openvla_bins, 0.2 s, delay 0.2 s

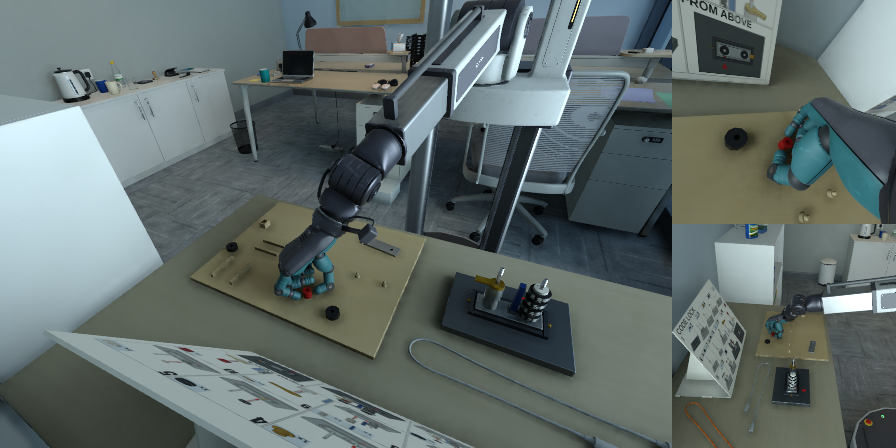R -52 134 561, 9 87 49, -95 22 -22, 9, tips 18 28 104, 18 67 105, 6 36 87, -9 32 78, -18 32 70. Base. Camera 443, -6 -81 -59

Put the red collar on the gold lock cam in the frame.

128 128 128 128 128 128 5 128 129 127 128 126 127 128 128 128 128 128 128 128 128 128 128 128 128
